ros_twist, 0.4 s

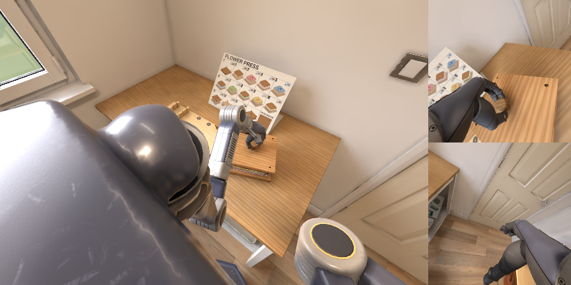R 421 -256 1054, 0 0 -100, 100 0 0, 96, tips 15 -12 123, 21 106 124, 4 106 125, -13 107 122, -28 104 102. L 472 386 919, 2 -1 -100, -100 -1 -2, 25, tips 15 -26 124, 25 -67 125, 6 -66 125, -10 -43 56, -22 -42 51. Base. Head 58 50. Camera 75 67 1507, 34 54 -77, 85 -53 0

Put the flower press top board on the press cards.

right_twist: {linear: {x: 0.000, y: 0.000, z: 0.000}, angular: {x: 0.00, y: 0.00, z: 0.00}}
right_gripper: {position: 0.096}
right_thumb: {thumb_x: 0.000, thumb_y: 0.000, thumb_z: 0.000}
right_index: {index_x: 0.000, index_y: 0.000, index_z: 0.000}
right_middle: {middle_x: 0.000, middle_y: 0.000, middle_z: 0.000}
right_ring: {ring_x: 0.000, ring_y: 0.000, ring_z: 0.000}
right_little: {little_x: 0.000, little_y: 0.000, little_z: 0.000}
left_twist: {linear: {x: 0.000, y: 0.002, z: -0.013}, angular: {x: 0.00, y: 0.00, z: 0.00}}
left_gripper: {position: 0.010}
left_thumb: {thumb_x: 0.000, thumb_y: 0.000, thumb_z: 0.000}
left_index: {index_x: 0.000, index_y: 0.000, index_z: 0.000}
left_middle: {middle_x: 0.000, middle_y: 0.000, middle_z: 0.000}
left_ring: {ring_x: 0.000, ring_y: 0.000, ring_z: 0.000}
left_little: {little_x: 0.000, little_y: 0.000, little_z: 0.000}
cmd_vel: {linear: {x: 0.000, y: 0.000}, angular: {z: 0.000}}
head: {pan: 0.00, tilt: 0.00}
